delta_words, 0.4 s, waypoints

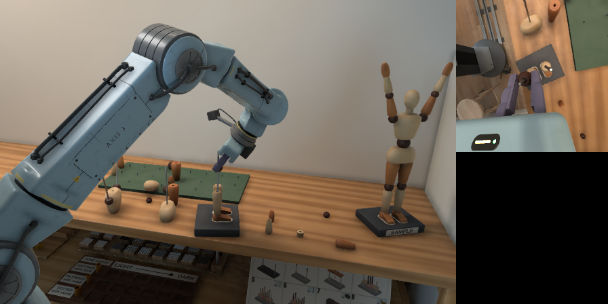R -13 359 901, -55 82 15, 25 0 97, 21. Camera 541, 1 34 94, 100 -2 0

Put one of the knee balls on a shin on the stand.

R down 50 ccw 1 close 5
